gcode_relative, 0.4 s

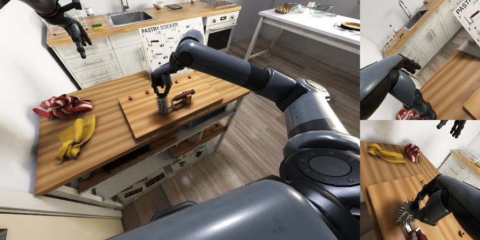R 562 -83 151, -14 12 -98, 68 73 -1, 4, tips 16 31 123, 25 59 125, 6 44 70, -13 40 62. L 770 174 280, 0 0 -100, -100 0 0, 96, tips 17 13 122, 29 -106 123, 6 -107 125, -18 -107 121. Camera 122 -23 522, 58 -19 -79, -31 -95 0

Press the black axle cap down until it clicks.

T1 G91 G1 X0.3 Y0.0 Z5.2 A0.0 B0.0 C0.0 S0.0
T1 M100 (middle) 0.0 0.1 -4.3
T1 M100 (ring) -0.1 1.0 -3.3
